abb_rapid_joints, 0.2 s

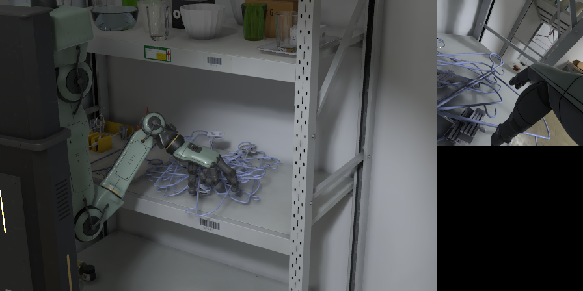R joints 18 -3 137 -39 -98 46, 426 -243 68, 15 -18 -97, 16 -96 21, 115, tips 19 -12 148, 31 123 150, 8 125 150, -13 48 80. Torso joints 497. Base. Camera -1274 -1101 901, 84 41 -35, 44 -90 -1
MoveAbsJ [17.6,-3.3,137.5,-39.2,-98.4,45.5], vmax, fine, tool0;
g_MoveTo 115.2;
Set_thumb [19.1,-12.0,147.7];
Set_index [30.8,122.7,150.1];
Set_middle [8.2,124.9,150.2];
Set_ring [-13.4,48.4,79.9];
Set_torso [496.9];
Set_base [0.0,0.0,0.0];

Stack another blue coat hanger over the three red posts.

MoveAbsJ [17.8,-4.1,136.6,-39.0,-97.0,46.5], vmax, fine, tool0;
Set_thumb [19.1,-11.8,148.1];
Set_index [31.1,124.8,149.2];
Set_middle [8.2,124.7,150.1];
Set_ring [-13.4,48.3,79.2];
